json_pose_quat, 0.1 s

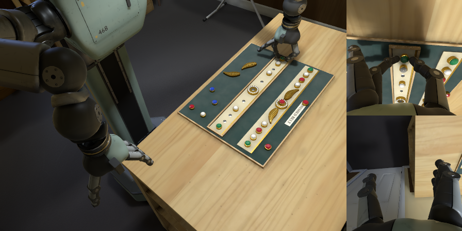R 510 -326 263, 0 0 -100, 0 100 0, 126, tips 0 -75 145, 23 74 147, 0 74 147, -23 74 147. L 490 495 36, 0 0 -100, 100 0 0, 20, tips 0 20 145, 23 -95 136, 0 -17 146, -23 -98 133. Base. Camera 849 -377 822, -51 36 -78, 71 69 -15
{"right": {"position": [0.510, -0.326, 0.263], "rotation": [0.001, 0.000, -1.000, 0.000], "gripper": 0.126, "thumb": [0.000, -0.075, 0.145], "index": [0.023, 0.074, 0.147], "middle": [0.000, 0.074, 0.147], "ring": [-0.023, 0.074, 0.147]}, "left": {"position": [0.490, 0.495, 0.036], "rotation": [0.001, -0.705, -0.709, 0.001], "gripper": 0.020, "thumb": [0.000, 0.020, 0.145], "index": [0.023, -0.095, 0.136], "middle": [0.000, -0.017, 0.146], "ring": [-0.023, -0.098, 0.133]}, "base": [0.000, 0.000, 0.000]}

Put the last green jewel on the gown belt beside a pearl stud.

{"right": {"rotation": [0.001, 0.000, -1.000, -0.001]}, "left": {"position": [0.489, 0.495, 0.036], "gripper": 0.022, "thumb": [0.000, 0.021, 0.144], "index": [0.023, -0.099, 0.133], "middle": [0.000, -0.018, 0.146], "ring": [-0.023, -0.100, 0.131]}}
